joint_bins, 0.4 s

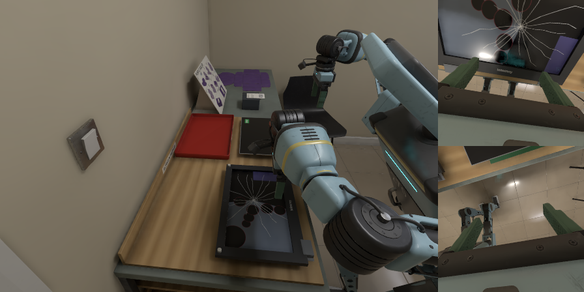R joints 50 118 9 122 -52 98 -148, 326 -401 263, 0 0 -100, 0 -100 0, 110. L joints 134 12 -86 87 102 -97 77, 502 2 153, -1 0 -100, 0 -100 0, 110. Torso joints 338. Base. Camera 602 542 656, 13 -81 -57, -99 -14 -2

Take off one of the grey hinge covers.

116 132 134 124 128 123 127 255 126 128 127 122 127 128 122 255 128 82 112 136
